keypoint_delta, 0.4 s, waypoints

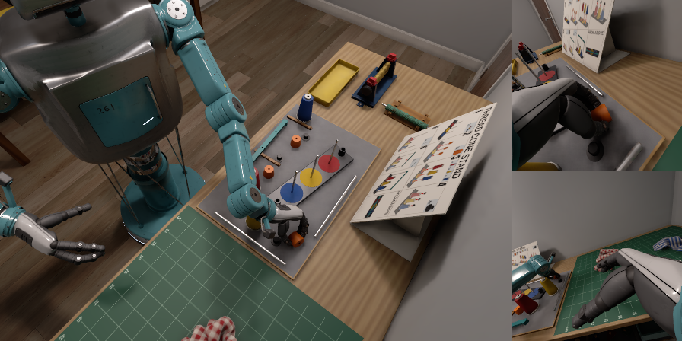R -361 651 269, 75 50 42, 49 0 -87, 96, tips 15 -12 123, 21 106 124, 4 106 125. L 118 831 316, 23 89 -39, -81 -5 -59, 27, tips 15 -27 124, 21 -70 125, 4 -68 124. Base. Camera 860, 1 84 55, 100 -1 0

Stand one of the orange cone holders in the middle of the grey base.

L502486501512501508488499491t503478492i499518495m500506498 B500500500
